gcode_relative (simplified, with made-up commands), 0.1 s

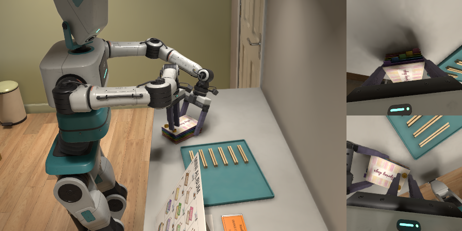R 410 33 903, 0 0 -100, -64 -77 0, 29. L 476 114 836, -36 -25 -90, 57 -82 0, 111. Base. Camera 387 -1418 1761, 1 87 -49, 100 -5 -6

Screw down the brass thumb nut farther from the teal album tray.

T1 G91 G1 X0.0 Y0.0 Z0.0 A0.0 B0.0 C11.1 S28.6
